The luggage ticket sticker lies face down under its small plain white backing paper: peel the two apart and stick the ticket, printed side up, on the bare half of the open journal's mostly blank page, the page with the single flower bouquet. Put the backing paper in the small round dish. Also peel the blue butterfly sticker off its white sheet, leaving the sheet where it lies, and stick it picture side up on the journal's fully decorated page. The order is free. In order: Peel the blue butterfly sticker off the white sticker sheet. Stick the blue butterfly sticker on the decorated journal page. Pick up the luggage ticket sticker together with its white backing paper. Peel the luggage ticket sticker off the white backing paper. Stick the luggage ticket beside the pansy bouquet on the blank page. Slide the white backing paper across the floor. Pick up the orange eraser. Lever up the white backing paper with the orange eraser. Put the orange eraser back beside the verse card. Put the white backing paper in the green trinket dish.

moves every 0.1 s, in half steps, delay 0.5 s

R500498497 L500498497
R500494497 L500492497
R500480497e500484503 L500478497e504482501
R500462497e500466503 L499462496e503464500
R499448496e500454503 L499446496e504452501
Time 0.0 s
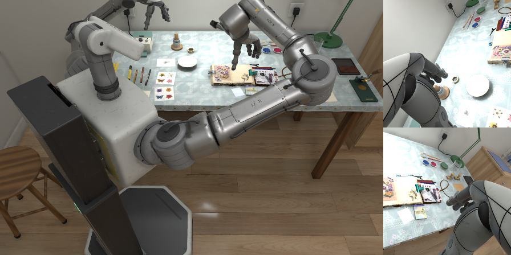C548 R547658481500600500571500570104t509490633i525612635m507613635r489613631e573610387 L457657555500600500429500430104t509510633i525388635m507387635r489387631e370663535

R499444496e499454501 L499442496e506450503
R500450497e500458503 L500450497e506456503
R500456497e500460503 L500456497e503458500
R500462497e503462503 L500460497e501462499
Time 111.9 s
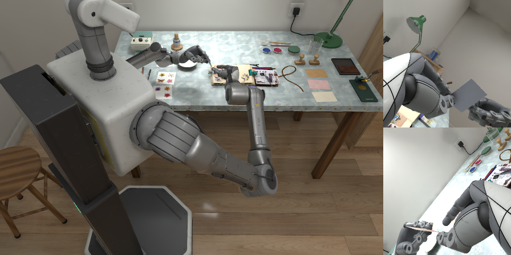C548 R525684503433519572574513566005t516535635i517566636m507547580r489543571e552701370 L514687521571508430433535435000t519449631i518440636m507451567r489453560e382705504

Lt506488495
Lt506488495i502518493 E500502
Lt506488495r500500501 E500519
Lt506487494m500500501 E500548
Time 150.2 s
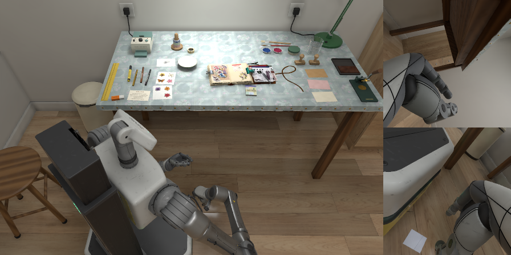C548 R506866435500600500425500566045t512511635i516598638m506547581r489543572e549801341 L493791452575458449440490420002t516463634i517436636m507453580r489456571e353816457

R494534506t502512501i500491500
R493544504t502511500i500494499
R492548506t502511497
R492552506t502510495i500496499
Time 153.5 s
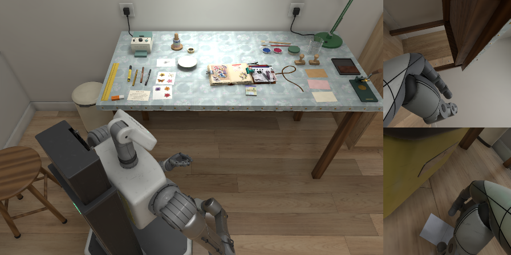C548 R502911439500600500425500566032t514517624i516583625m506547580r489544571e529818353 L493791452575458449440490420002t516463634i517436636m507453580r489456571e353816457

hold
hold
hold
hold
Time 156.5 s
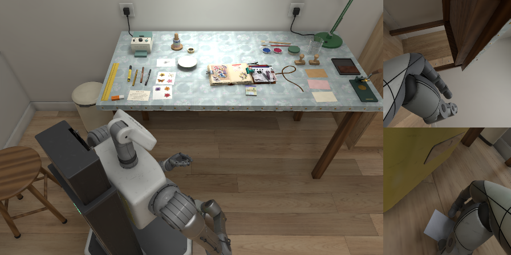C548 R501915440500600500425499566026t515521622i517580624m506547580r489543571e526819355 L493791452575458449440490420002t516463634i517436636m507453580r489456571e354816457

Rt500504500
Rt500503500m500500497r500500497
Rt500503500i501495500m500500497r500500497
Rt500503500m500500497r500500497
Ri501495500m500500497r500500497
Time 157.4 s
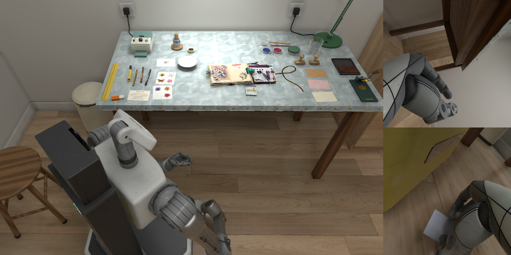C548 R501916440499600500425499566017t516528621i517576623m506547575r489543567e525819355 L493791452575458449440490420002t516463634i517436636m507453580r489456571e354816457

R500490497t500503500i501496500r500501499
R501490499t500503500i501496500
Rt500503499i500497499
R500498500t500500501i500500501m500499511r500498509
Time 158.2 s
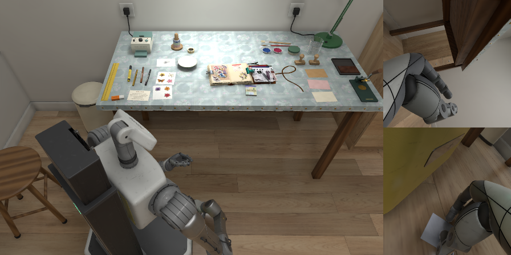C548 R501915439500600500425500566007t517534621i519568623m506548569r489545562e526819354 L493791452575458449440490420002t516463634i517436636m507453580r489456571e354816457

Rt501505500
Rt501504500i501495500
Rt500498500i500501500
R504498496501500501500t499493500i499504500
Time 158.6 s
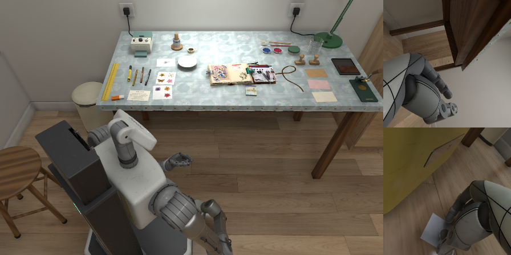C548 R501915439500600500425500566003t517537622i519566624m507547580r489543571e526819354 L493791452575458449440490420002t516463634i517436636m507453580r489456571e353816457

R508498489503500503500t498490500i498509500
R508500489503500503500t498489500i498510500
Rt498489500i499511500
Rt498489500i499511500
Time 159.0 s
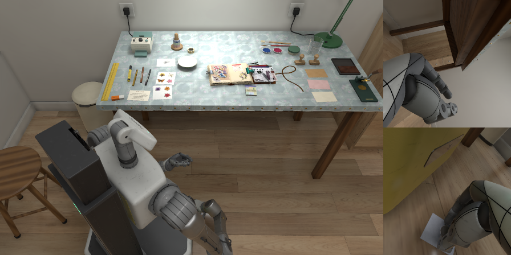C548 R501915439500600500425500566000t518542622i519561624m507547580r489543571e526819354 L493791452575458449440490420002t516463634i517436636m507453580r489456571e353816457

R500498500t498489500i499510500
hold
hold
hold
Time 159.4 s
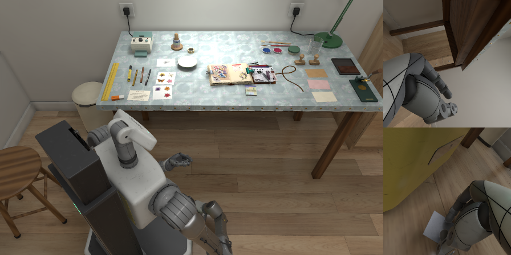C548 R503914438499600501425498566009t517533622i518569624m507547580r489543571e526819352 L493791452575458449440490420002t516463634i517436636m507453580r489456571e353816457

hold
R500504500
R500508500
R500508500
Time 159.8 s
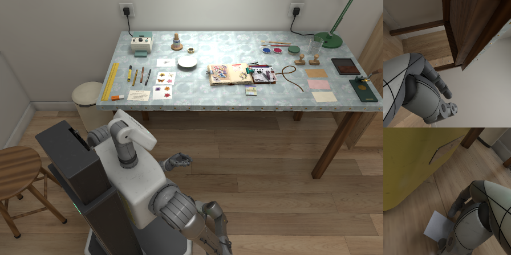C548 R503914438498600502425498566028t515520622i517581624m507547580r489543571e526819352 L493791452575458449440490420002t516463634i517436636m507453580r489456571e354816457

R500508500
Ri500501500
hold
hold
Rt501504501i500497500
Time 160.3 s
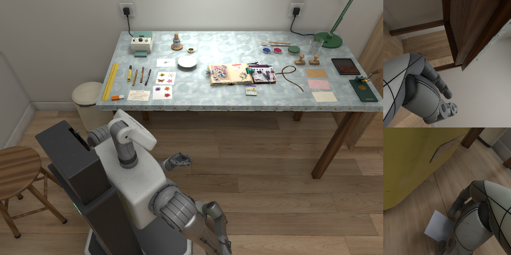C548 R503915438498600502425498566030t514519622i517582624m506547580r489543571e526819353 L493791452575458449440490420002t516463634i517436636m507453580r489456571e354816457

Rt501505501i500495500
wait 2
Ri501496501
Ri501496501
Rt500500501i501495501
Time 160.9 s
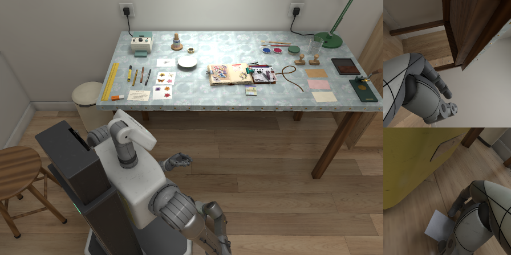C548 R503916438498600501425498566030t514518621i517582623m506547580r489543571e525819353 L493791452575458449440490420002t516463634i517436636m507453580r489456571e354816457

Ri500495500
Ri500495500
Ri501494500
Rt500502500i500498499
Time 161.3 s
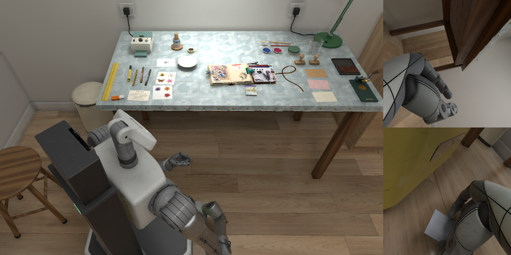C548 R503916438498600501425498566026t515520622i517578623m506547580r489543571e526819353 L493791452575458449440490420002t516463634i517436636m507453580r489456571e354816457

Rt501505500i501495499m500500498r500500498
Rt501506500i501495498m500500496r500500497
Rr500500497
Rt500505500m500500497r500500497
Rt500505500m500500497r500500497
hold
Rt500505500m500500497r500500497
Rt500505500m500500497r500501497
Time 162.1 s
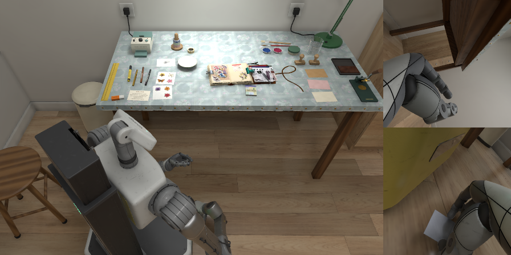C548 R503916438498600502425497566025t515520622i517576624m507547578r489543570e525819353 L493791452575458449440490420002t516463634i517436636m507453580r489456571e354816457

hold
Rt500505500m500500497r500501498
hold
Rt500505500m500501498r500501499
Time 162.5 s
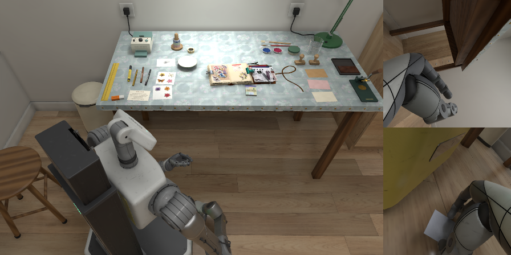C548 R503916438498600502425498566025t515520621i517576623m507547574r489543566e525819353 L493791452575458449440490420002t516463634i517436636m507453580r489456571e354816457

hold
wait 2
R501504496
hold
R501502496
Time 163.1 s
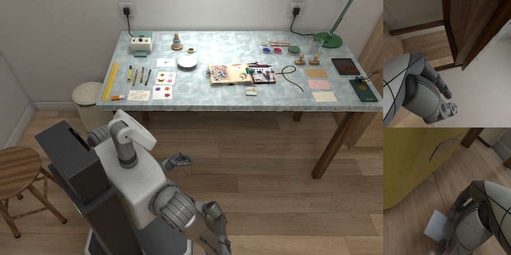C548 R503916438498600502425498566026t515520621i517576623m507548569r489545562e525819353 L493791452575458449440490420002t516463634i517436636m507453580r489456571e354816457

R499500499t500504500i500497500
R499498499t500504500i500497500
R499496499t500504500i500497500
Rt500504500i500497500
Rt500504500i500497500
Rt500501501i500500502m500499511r500498509
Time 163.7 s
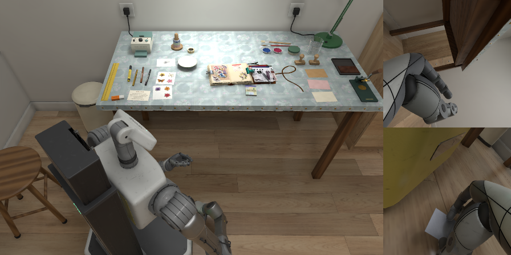C548 R503916438498600501425498566020t515523621i518571622m507548569r489545562e526819353 L493791452575458449440490420002t516463634i517436636m507453580r489456571e354816457

Rt500503501i500498502
Rt500504501i500497501
Rt501505500i501495500
Rt501505500i501494500
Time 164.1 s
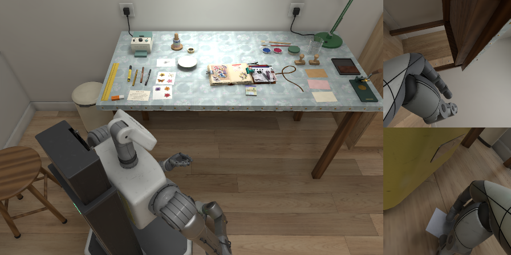C548 R503915438498600501425498566014t516528621i518568622m507548569r489545562e526819353 L493791452575458449440490420002t516463634i517436636m507453580r489456571e353816457

Rt501505500i501495500
Rt501505500i500495500
Rt501505500i500495500
Rt500501500i499503500
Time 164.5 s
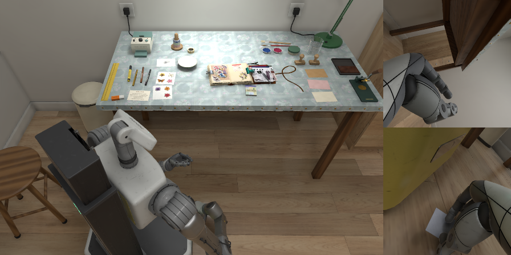C548 R503915438498600502425498566009t516531622i518566624m507547579r489543571e526819353 L493791452575458449440490420002t516463634i517436636m507453580r489456571e353816457

R496496501500498500500t500496500i499509499
R493494504500494500500t499492500i498515499
R493494504t498490500i498513500
Rt498489500i498511500
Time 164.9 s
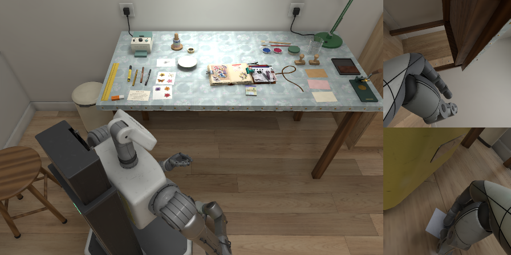C548 R503915438498600502425498566000t517537622i520560624m507547580r489543571e526819353 L493791452575458449440490420002t516463634i517436636m507453580r489456571e353816457

Rt498489500i499509500
Rt498490500i499508500
hold
hold
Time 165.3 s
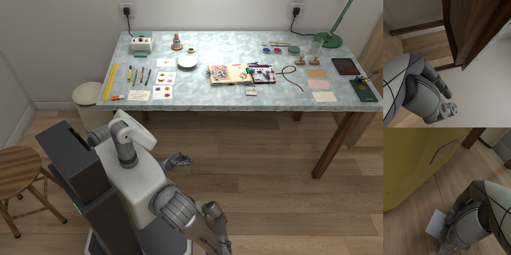C548 R502915438498600501424498565005t517536622i519567623m507547580r489543571e526819353 L493791452575458449440490420002t516463634i517436636m507453580r489456571e353816457

hold
hold
hold
R499502501499502499500
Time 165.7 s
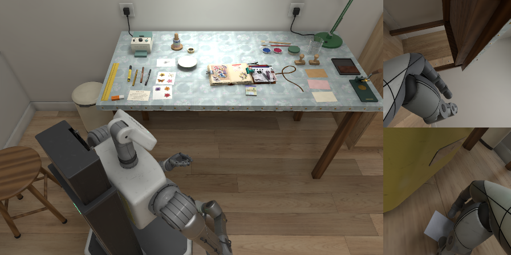C548 R502915438498600501423498564025t515523622i517580623m507547580r489543571e526819353 L493791452575458449440490420002t516463634i517436636m507453580r489456571e354816457

R499506501499506499500
R500508500499508499500
R501508499500506497500
R500508500500504497500
hold
R501506499
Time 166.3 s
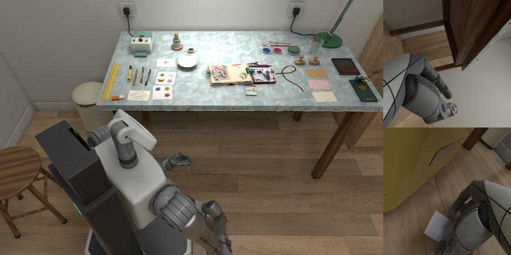C548 R502915438498600501423498564029t515519622i516582624m507547580r489543571e526819354 L493791452575458449440490420002t516463634i517436636m507453580r489456571e353816457

hold
Rt500503501i499499501
Rt501506501i500496501
hold
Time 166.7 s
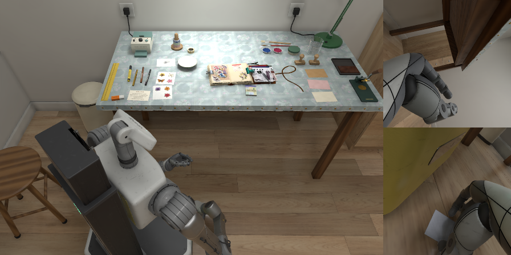C548 R501916439500600501426499567030t514519622i517582623m507547580r489543571e525819353 L493791452575458449440490420002t516463634i517436636m507453580r489456571e354816457

Rt501505500
Rt501505500i501495500
hold
Rt500504500i500495500
Rt501504500
hold
Rt500501500i500499500
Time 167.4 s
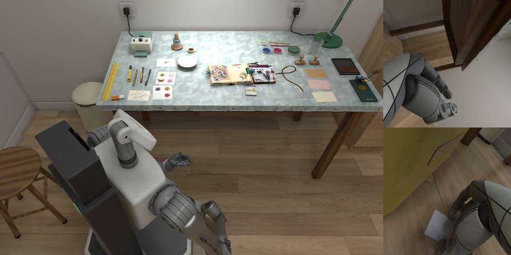C548 R501916439500600501426499568026t515521622i517581623m507547580r489543571e526819353 L493791452575458449440490420002t516463634i517436636m507453580r489456571e354816457

Rt500504499i501495499m500500497r500500498
Rt500505499r500500497
Rt500504499m500500496r500500497
Rt500504500m500500497r500500497
Rt500504500m500500497r500500497
Rt500503500i501495500m500500497r500500497
Rm500500497r500501497
Rt500502500m500500497r500501497
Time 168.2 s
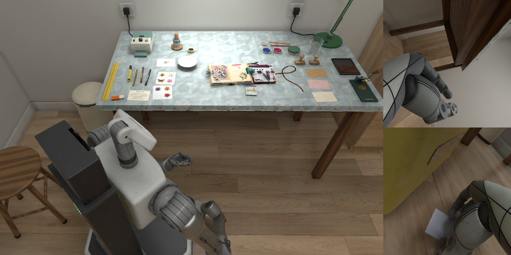C548 R501916439500600501426499568024t515523622i517580623m507547578r489543569e525819353 L493791452575458449440490420002t516463634i517436636m507453580r489456571e354816457

Rt500502500i500495500m500500497
Rt500502500m500501497r500501498
Rt500502500i500495500
Rt500502500r500501499
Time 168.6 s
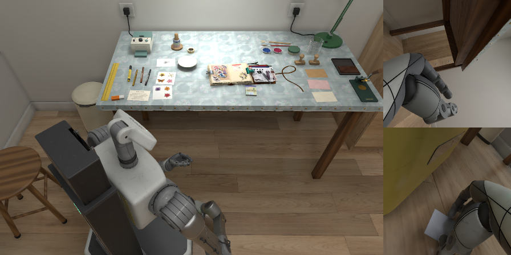C548 R501916439500600501426499568019t516527621i517578622m507547574r489543566e525819354 L493791452575458449440490420002t516463634i517436636m507453580r489456571e354816457

Rt500502500i501495500
Rt500502500
Rt500502500
Rt500502500i501496500
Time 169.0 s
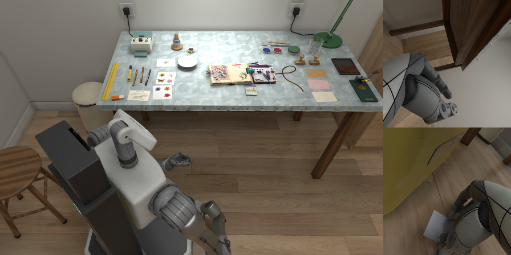C548 R501916439499600501426499568015t516530621i517575622m507548570r489545563e525820354 L493791452575458449440490420002t516463634i517436636m507453580r489456571e354816457

Rt500502500i500496500
Rt500501500
R504496493501496501500t499497501i499501501m500499503r500500502
R507488490503494503500t498490501i499508501m500499507r500499506
